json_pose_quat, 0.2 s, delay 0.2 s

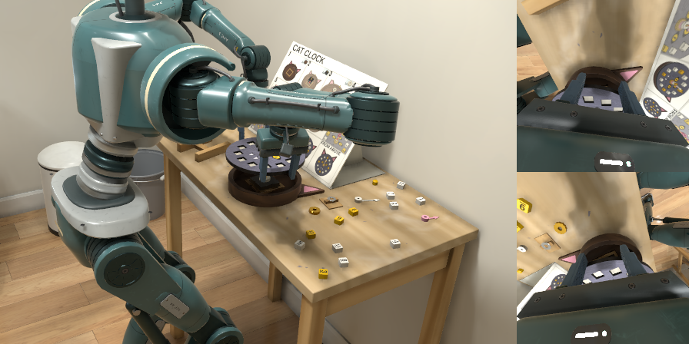R 306 -137 874, 6 17 -98, -96 29 0, 61. L 367 67 874, -7 -16 -98, 96 -29 -2, 60. Base. Camera -382 -1105 1519, 48 74 -47, 85 -53 4
{"right": {"position": [0.306, -0.137, 0.874], "rotation": [0.074, -0.593, 0.800, 0.053], "gripper": 0.061}, "left": {"position": [0.367, 0.067, 0.874], "rotation": [0.047, 0.799, 0.594, -0.076], "gripper": 0.060}, "base": [0.000, 0.000, 0.000]}

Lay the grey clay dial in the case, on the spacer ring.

{"right": {"position": [0.306, -0.135, 0.858], "rotation": [0.086, -0.593, 0.798, 0.061], "gripper": 0.060}, "left": {"position": [0.362, 0.054, 0.858], "rotation": [0.058, 0.800, 0.592, -0.087]}}
